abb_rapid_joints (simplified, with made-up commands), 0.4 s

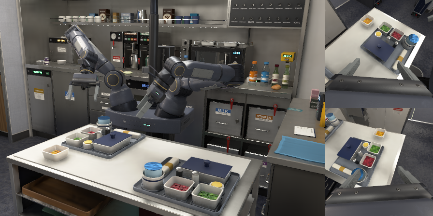R joints 69 24 94 129 104 -39 48, 436 -150 167, 61 23 -76, 35 -94 0, 110. L joints 59 55 92 99 126 -65 -28, 505 180 167, 27 -55 -79, -89 -45 0, 110. Torso joints 523. Base. Camera 1530 688 491, -90 -36 -26, -38 93 2
T_ROB_R: MoveAbsJ [68.6,24.4,94.3,129.3,104.3,-39.0,48.3], v10, fine, tool0;
T_ROB_R: g_MoveTo 109.5;
T_ROB_L: MoveAbsJ [59.5,55.0,92.1,98.9,125.9,-65.4,-27.6], v10, fine, tool0;
T_ROB_L: g_MoveTo 110.0;
Set_torso [523.0];
Set_base [0.0,0.0,0.0];

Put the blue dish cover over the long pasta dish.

Stop;
